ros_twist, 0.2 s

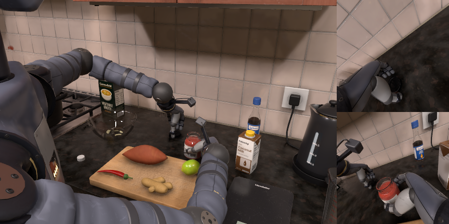R 541 290 34, -36 77 -53, 91 42 0, 52, tips 16 14 124, 24 81 125, 6 81 126, -10 43 56, -22 42 51. L 535 456 22, 0 0 -100, -65 -76 0, 60, tips 15 -9 124, 20 -84 125, 4 -85 125, -12 -85 122, -27 -87 109. Camera 196 -504 541, 28 88 -39, 95 -30 0

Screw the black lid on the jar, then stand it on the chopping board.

right_twist: {linear: {x: 0.000, y: 0.000, z: 0.000}, angular: {x: 0.00, y: 0.00, z: 0.00}}
right_gripper: {position: 0.037}
right_thumb: {thumb_x: 0.000, thumb_y: 0.000, thumb_z: 0.000}
right_index: {index_x: 0.000, index_y: 0.000, index_z: 0.000}
right_middle: {middle_x: 0.000, middle_y: 0.000, middle_z: 0.000}
right_ring: {ring_x: 0.000, ring_y: 0.000, ring_z: 0.000}
right_little: {little_x: 0.000, little_y: 0.000, little_z: 0.000}
left_twist: {linear: {x: 0.000, y: 0.000, z: 0.000}, angular: {x: 0.00, y: 0.00, z: 0.00}}
left_gripper: {position: 0.060}
left_thumb: {thumb_x: 0.000, thumb_y: 0.010, thumb_z: 0.000}
left_index: {index_x: 0.005, index_y: -0.015, index_z: 0.000}
left_middle: {middle_x: 0.000, middle_y: -0.006, middle_z: 0.000}
left_ring: {ring_x: 0.000, ring_y: 0.000, ring_z: 0.000}
left_little: {little_x: 0.000, little_y: 0.000, little_z: 0.000}
